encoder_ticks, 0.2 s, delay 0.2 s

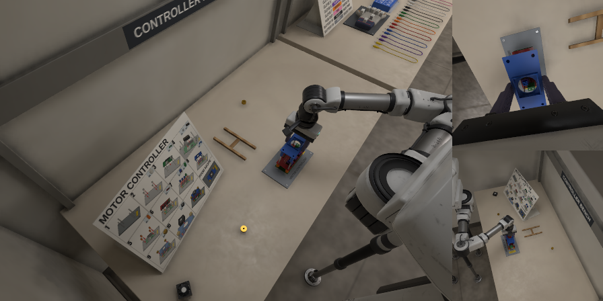R joints 94 96 -94 135 -89 83 -60, 542 -155 133, 0 -1 -100, 98 19 0, 57. Torso joints 683. Base. Camera 291 412 900, 42 -38 -83, -64 -77 2
3121,3140,981,3587,1039,2998,1360,57,683,0,0,2048

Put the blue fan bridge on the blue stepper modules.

3116,3134,962,3583,1025,2993,1361,47,683,0,0,2048
